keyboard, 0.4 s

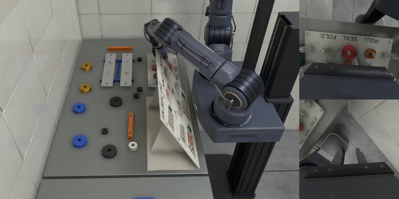R 335 717 1428, 0 100 0, 62 0 78, 43. L 95 859 1280, 34 94 2, 3 1 -100, 46. Base. Camera 1759, 0 65 76, 100 0 0

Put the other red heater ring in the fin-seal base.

L> f9 x9
